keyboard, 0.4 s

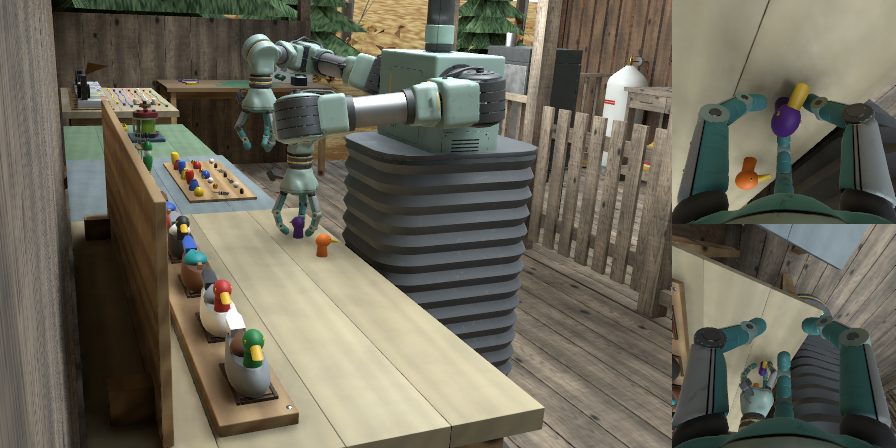R -191 324 1840, 0 100 0, 97 0 24, 47, tips 0 -31 147, 27 16 147, -27 16 147. L -73 483 1608, 0 100 -1, 14 1 99, 47, tips 0 32 146, 27 -15 146, -27 -16 147. Base. Camera 507, 1 28 96, 100 -4 0

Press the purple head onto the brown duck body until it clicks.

L> x11 thumb 0 -5 0 index -5 3 0 middle 5 3 0
